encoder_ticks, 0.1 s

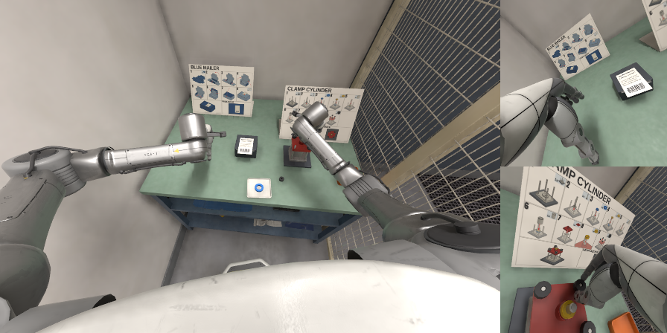R joints 29 30 -21 82 4 -86 71, 707 -416 139, 1 2 -100, 65 -76 -1, 12, tips 15 31 135, 16 71 135, 7 47 80, -10 43 71. L joints 59 42 -77 112 29 -79 88, 643 81 209, 0 0 -100, -100 0 0, 104, tips 9 10 133, 25 -112 135, 6 -113 135, -11 -113 131. Torso joints 867. Base. Camera 128 -12 755, 57 -9 -82, -16 -99 0
2383,2394,1809,2981,2095,1068,2852,12,15,31,135,16,71,135,7,47,80,-10,43,71,2719,2521,1177,3317,2374,1148,3047,104,9,10,133,25,-112,135,6,-113,135,-11,-113,131,867,0,0,2048

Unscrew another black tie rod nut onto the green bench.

2425,2340,1823,2905,2019,971,2985,10,16,32,134,16,69,135,7,47,81,-10,43,71,2719,2521,1177,3318,2373,1148,3048,104,9,10,133,25,-112,135,6,-113,135,-11,-113,131,867,0,0,2048
